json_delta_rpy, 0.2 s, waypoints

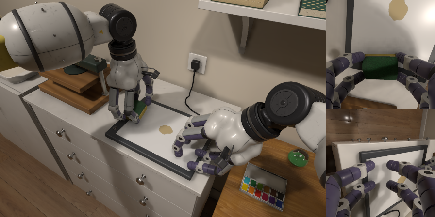R 842 -199 55, 9 56 -82, 13 81 57, 28, tips 29 -26 234, 29 27 234, -29 27 234, -29 -27 234. L 968 63 52, 8 -4 -100, -100 0 -8, 78, tips 30 50 235, 29 -53 235, -29 -54 234, -29 53 234. Camera 439 -257 585, 70 27 -66, 37 -93 1

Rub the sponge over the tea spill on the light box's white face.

{"right": {"position": {"x": 0.1, "y": 0.7, "z": -3.8}, "rotation": {"roll": 0.1, "pitch": -0.1, "yaw": 0.0}, "grip": 0.17, "thumb": {"thumb_x": 0.0, "thumb_y": -6.0, "thumb_z": 2.0}, "index": {"index_x": 0.0, "index_y": 0.8, "index_z": 0.1}, "middle": {"middle_x": 0.0, "middle_y": 0.8, "middle_z": 0.1}, "ring": {"ring_x": 0.0, "ring_y": -1.5, "ring_z": -0.2}}, "left": {"position": {"x": 0.4, "y": 0.0, "z": -0.6}, "grip": 0.20, "thumb": {"thumb_x": 0.0, "thumb_y": -17.0, "thumb_z": -4.0}, "index": {"index_x": 0.0, "index_y": 24.0, "index_z": -5.0}, "middle": {"middle_x": 0.0, "middle_y": 24.0, "middle_z": -5.0}, "ring": {"ring_x": 0.0, "ring_y": -24.0, "ring_z": -5.0}}}
